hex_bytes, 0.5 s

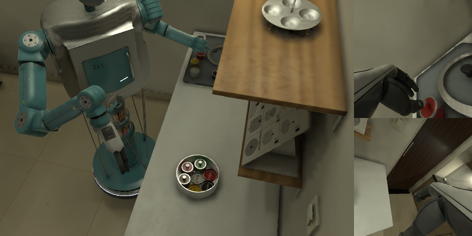R -212 927 584, 0 100 0, 47 0 -88, 96, tips 15 -12 123, 21 106 124, 4 106 125. L 121 1234 1523, 1 94 34, -5 34 -94, 20, tips 15 -30 125, 22 -64 126, 4 -64 126. Base. Camera 1319, -1 78 63, 100 2 0

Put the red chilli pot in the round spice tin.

80080080080080080000080080080080080080080080080080887E928800800800CB9800800800800800800800800800800800800
